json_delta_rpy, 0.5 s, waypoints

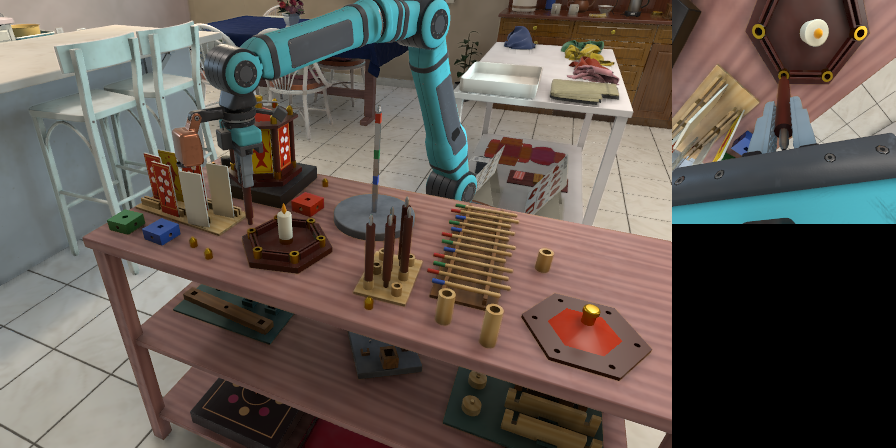R 779 -341 922, 1 0 -100, 58 81 0, 16. Camera 1522 172 1336, -79 -33 -51, -38 93 0

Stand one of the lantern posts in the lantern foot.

{"arm": {"position": {"x": 0.0, "y": 0.5, "z": -23.0}, "grip": 0.00}}
